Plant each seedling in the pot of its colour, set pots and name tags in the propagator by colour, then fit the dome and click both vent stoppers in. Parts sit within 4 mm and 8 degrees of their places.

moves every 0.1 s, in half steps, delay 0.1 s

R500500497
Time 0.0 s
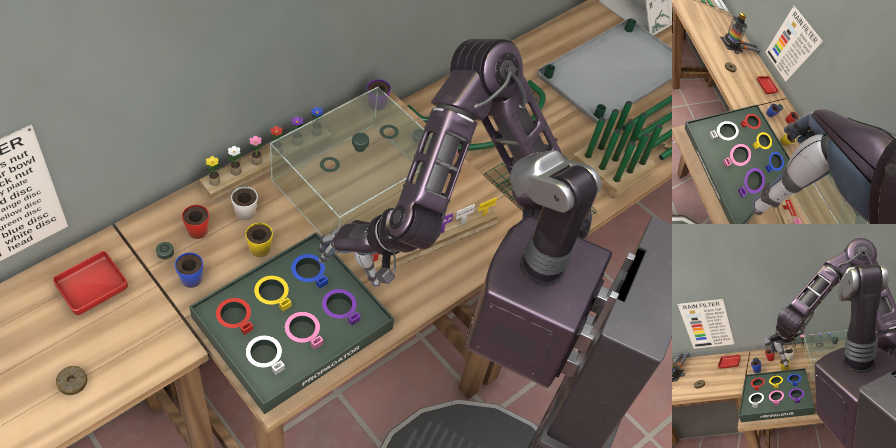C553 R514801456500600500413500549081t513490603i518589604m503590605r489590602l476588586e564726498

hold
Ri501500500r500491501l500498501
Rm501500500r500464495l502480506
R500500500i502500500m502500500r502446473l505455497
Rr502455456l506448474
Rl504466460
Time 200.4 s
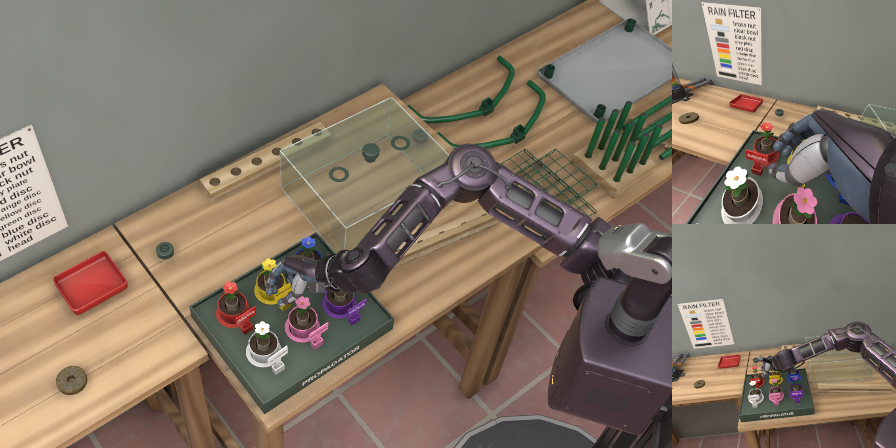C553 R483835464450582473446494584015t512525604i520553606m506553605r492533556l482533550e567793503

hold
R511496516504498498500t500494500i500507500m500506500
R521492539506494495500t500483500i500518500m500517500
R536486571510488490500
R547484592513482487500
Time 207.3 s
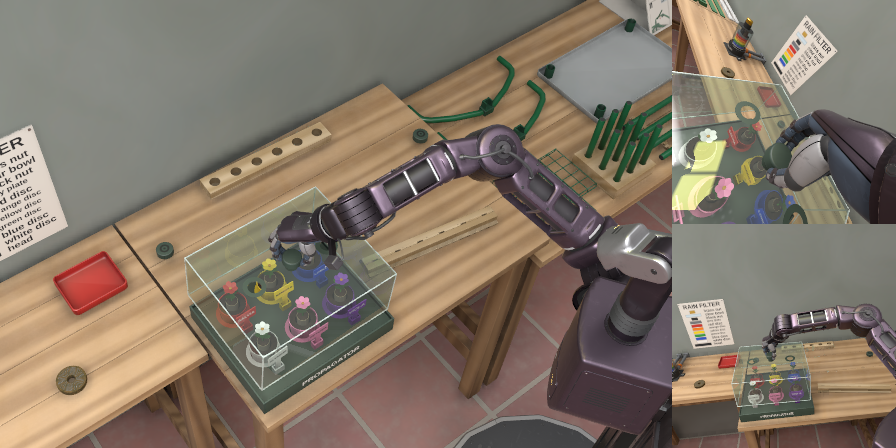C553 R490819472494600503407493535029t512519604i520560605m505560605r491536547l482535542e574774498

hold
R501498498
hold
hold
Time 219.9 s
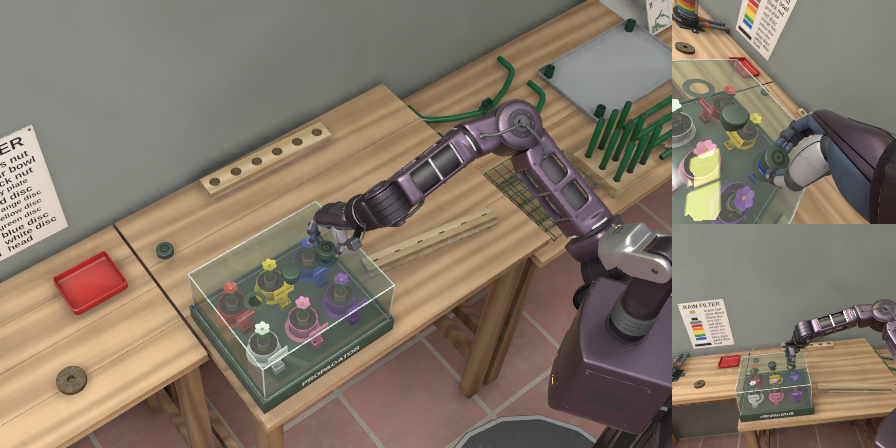C553 R505826486492599490421499562028t513518604i520559606m505558605r491535547l482535543e585774513

R502526497t503523493
R502522497
R502520497
R501520498
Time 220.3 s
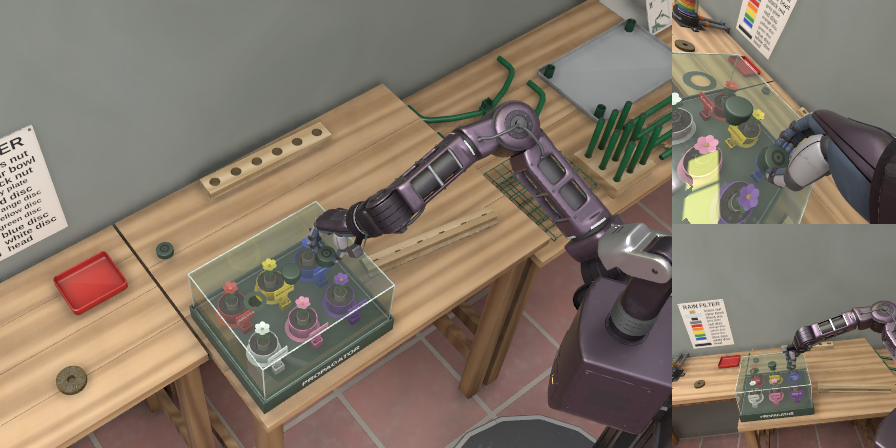C553 R506830485490599491421498562027t514519604i520559606m505558605r491536547l482535543e584775513

R501524498
R500530497
R500534497t500522494i498486496
R498538499
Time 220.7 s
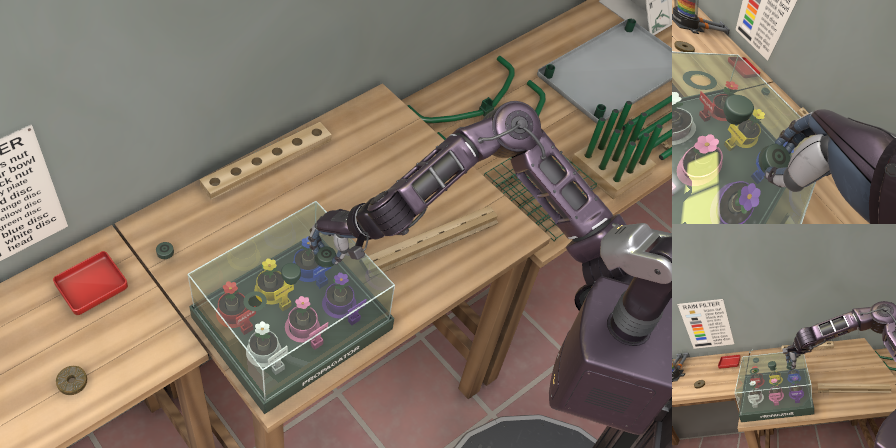C553 R506831485489599491421496562027t514519604i520559606m505559605r491536547l482535543e584776514

hold
hold
R498522499
R498512499
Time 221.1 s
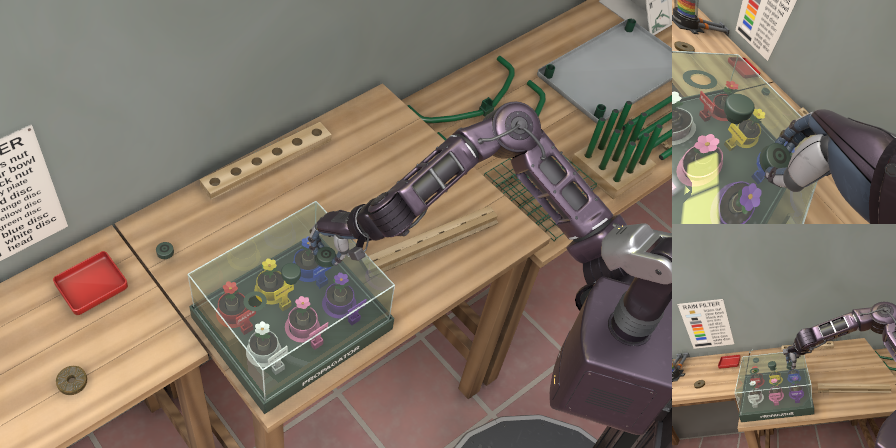C553 R506831485488599491421496562027t514519604i521559606m505559605r491536547l482535543e584776514

R498500499
R500492497
R501490498
Rt501523493i498488497
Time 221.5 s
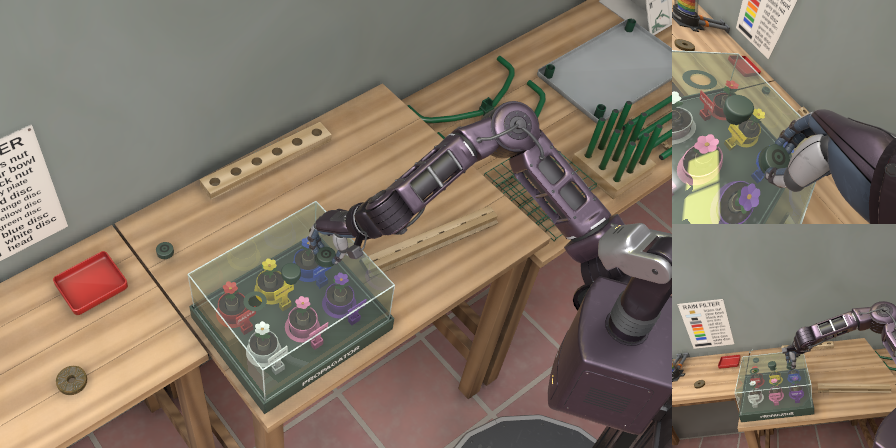C553 R505830485491599491421498562027t514518604i520559605m504558605r491536547l482535543e584776513

R502494497
hold
hold
R501500498
R501504498
